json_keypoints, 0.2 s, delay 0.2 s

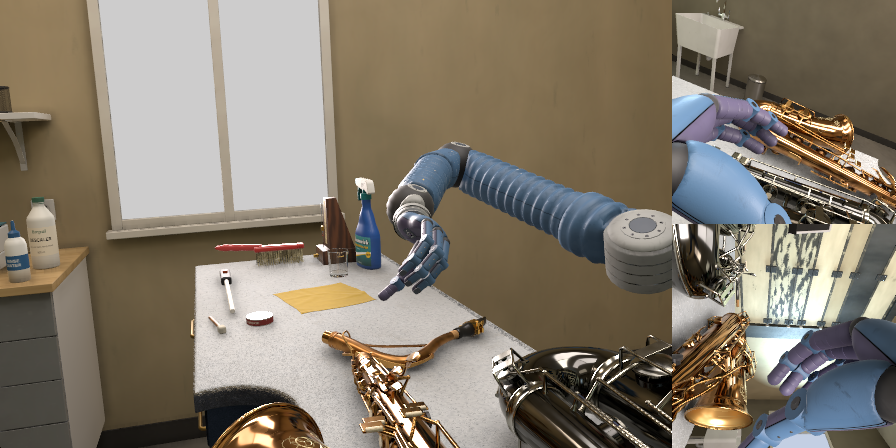R 500 -537 182, 84 -9 -54, 34 85 39, 54, tips 15 7 144, 23 76 142, 6 76 142, -10 77 137. L 540 4 347, -10 -87 -49, -99 14 -4, 116, tips 15 27 139, 23 -111 142, 6 -111 142, -11 -111 137. Camera 1252 -172 415, -84 -52 -16, -52 85 -5
{"right": {"points": [399.8, -526.2, 247.2, 487.6, -568.3, 167.9, 512.9, -504.8, 196.9], "thumb": [15.3, 6.7, 143.7], "index": [23.0, 75.7, 142.1], "middle": [5.9, 76.3, 142.0], "ring": [-10.4, 77.0, 137.5]}, "left": {"points": [552.1, 108.1, 405.8, 472.8, 13.4, 344.3, 607.6, -5.2, 350.0], "thumb": [15.1, 26.8, 138.8], "index": [23.1, -110.9, 142.2], "middle": [6.0, -110.8, 142.1], "ring": [-10.6, -111.5, 137.5]}}

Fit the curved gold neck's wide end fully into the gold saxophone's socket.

{"right": {"points": [382.9, -547.8, 241.9, 471.0, -588.2, 162.0, 482.6, -515.8, 172.5], "thumb": [15.3, 6.4, 143.5], "index": [22.9, 75.5, 142.5], "ring": [-10.4, 76.8, 137.4]}, "left": {"points": [552.2, 108.2, 405.7, 473.0, 13.4, 344.1, 607.9, -5.1, 350.0]}}
